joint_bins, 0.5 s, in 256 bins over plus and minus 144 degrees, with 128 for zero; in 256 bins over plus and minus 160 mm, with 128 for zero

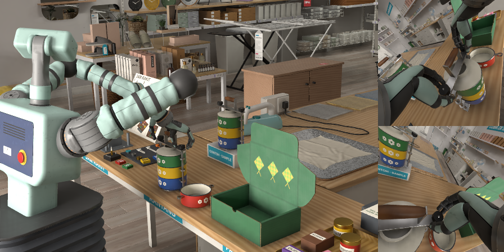R joints 117 60 -106 122 -142 98 -68, 506 -172 185, 16 14 -98, 65 -76 0, 30, tips 12 18 104, 18 60 105, 3 61 105. L joints 115 44 -104 94 113 -34 38, 531 -30 183, -15 -15 -98, -71 70 0, 29, tips 13 -18 105, 18 -59 105, 3 -60 105. Torso joints 221. Base. Camera -775 -1477 812, 68 67 -29, 69 -72 -4

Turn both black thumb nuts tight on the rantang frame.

123 142 130 130 136 93 97 96 128 128 128 128 128 128 128 128 128 143 117 114 135 107 115 205 98 128 128 128 128 127 129 128 127 128 127 128 128 128
